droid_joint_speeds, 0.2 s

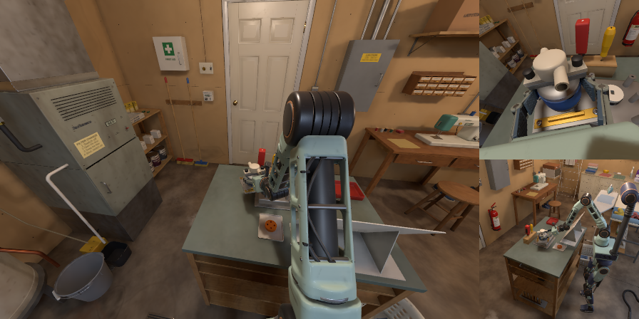R joints 8 33 -1 127 -19 -41 6, 645 -31 183, 86 9 -50, 12 -99 3, 91. Torso joints 446. Base. Camera 11 124 741, 82 -10 -57, -12 -99 0

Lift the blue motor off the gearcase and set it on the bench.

[0.09, 0.12, 0.15, 0.07, -0.52, -0.07, 0.06, 0.41, 0.000, 0.000, 0.000, 0.00]
